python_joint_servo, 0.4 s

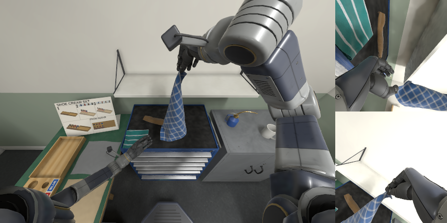R joints 25 98 -43 110 54 -102 58, 477 -44 1532, 41 18 -89, 88 16 44, 0, tips 13 45 125, 22 49 125, 4 51 127, -13 47 122, -28 49 109. L joints 77 40 -128 65 17 55 158, 459 125 1106, 20 -80 57, -84 15 52, 34, tips 15 -22 124, 21 -71 126, 4 -71 126, -13 -72 122, -27 -74 109. Torso joints 835. Base. Head 0 46. Camera 115 1 1698, 70 0 -72, 0 -100 0
right.servo_j([0.435, 1.718, -0.757, 1.914, 0.943, -1.774, 1.015])
right.gripper.move(0.000)
right.move_thumb(0.013, 0.045, 0.125)
right.move_index(0.022, 0.049, 0.125)
right.move_middle(0.004, 0.051, 0.127)
right.move_ring(-0.013, 0.047, 0.122)
right.move_little(-0.028, 0.049, 0.109)
left.servo_j([1.340, 0.693, -2.236, 1.134, 0.301, 0.959, 2.766])
left.gripper.move(0.034)
left.move_thumb(0.015, -0.022, 0.124)
left.move_index(0.021, -0.071, 0.126)
left.move_middle(0.004, -0.071, 0.126)
left.move_ring(-0.013, -0.072, 0.122)
left.move_little(-0.027, -0.074, 0.109)
torso.move(0.835)
base.move(0.000, 0.000, 0.000)
head.move(0.002, 0.798)

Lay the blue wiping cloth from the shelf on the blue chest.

right.servo_j([0.436, 1.719, -0.755, 1.915, 0.945, -1.776, 1.016])
right.move_thumb(0.016, 0.061, 0.119)
right.move_index(0.020, 0.040, 0.121)
right.move_middle(0.004, 0.044, 0.124)
left.servo_j([1.320, 0.587, -2.266, 1.130, 0.378, 0.933, 2.862])
left.move_index(0.021, -0.071, 0.125)
